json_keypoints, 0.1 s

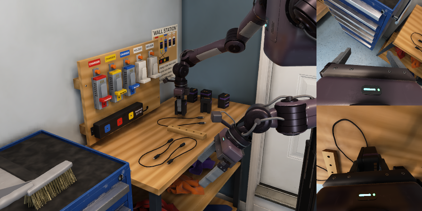R 451 -525 65, 0 0 -100, -25 -97 0, 45. L 365 307 222, 65 -1 -76, 1 -100 1, 110. Base. Camera 406 1062 719, 10 -92 -37, -100 -9 -3
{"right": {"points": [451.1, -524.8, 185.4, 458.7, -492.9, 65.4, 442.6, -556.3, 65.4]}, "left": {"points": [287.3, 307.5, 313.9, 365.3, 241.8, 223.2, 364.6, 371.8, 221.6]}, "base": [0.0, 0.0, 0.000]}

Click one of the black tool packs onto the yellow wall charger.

{"right": {"points": [448.7, -531.1, 185.6, 459.3, -505.6, 65.6, 437.0, -556.4, 65.6]}, "left": {"points": [287.3, 308.1, 314.2, 365.2, 242.3, 223.5, 364.5, 372.3, 221.7]}, "base": [0.1, 0.1, 0.000]}
